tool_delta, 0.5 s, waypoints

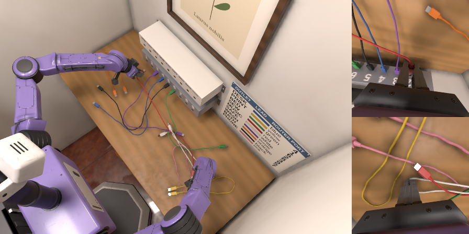R 141 1203 241, 7 99 8, -76 0 65, 4. L -169 1085 721, 38 87 30, -61 0 79, 14. Base. Camera 1220, 1 91 40, 100 -1 0

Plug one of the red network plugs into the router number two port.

R501499500500500501496 L481508532498499499486 B500500500
